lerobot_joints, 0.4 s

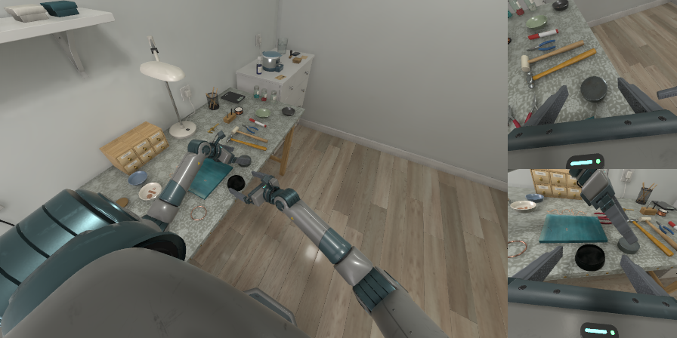R joints 36 -1 -72 81 -136 30 -11, 521 340 70, 22 87 -43, 97 -24 0, 128. L joints 5 28 12 101 -135 65 -21, 650 449 77, 73 -19 -65, -24 -97 0, 110. Torso joints 760. Camera 122 43 733, 56 34 -76, 52 -86 0
{"right_j1.pos": 36.4, "right_j2.pos": -1.2, "right_j3.pos": -71.8, "right_j4.pos": 80.8, "right_j5.pos": -136.4, "right_j6.pos": 30.1, "right_j7.pos": -10.9, "right_grip.pos": 100, "left_j1.pos": 5.4, "left_j2.pos": 28.0, "left_j3.pos": 12.5, "left_j4.pos": 101.2, "left_j5.pos": -135.5, "left_j6.pos": 64.5, "left_j7.pos": -20.6, "left_grip.pos": 86, "t1.pos": 760.5}

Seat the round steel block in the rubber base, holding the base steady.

{"right_j1.pos": 37.4, "right_j2.pos": -5.3, "right_j3.pos": -74.4, "right_j4.pos": 71.5, "right_j5.pos": -132.4, "right_j6.pos": 24.7, "right_j7.pos": -14.9, "right_grip.pos": 92, "left_j1.pos": 7.1, "left_j2.pos": 26.6, "left_j3.pos": 10.6, "left_j4.pos": 95.9, "left_j5.pos": -136.2, "left_j6.pos": 61.1, "left_j7.pos": -23.0, "left_grip.pos": 80, "t1.pos": 760.5}
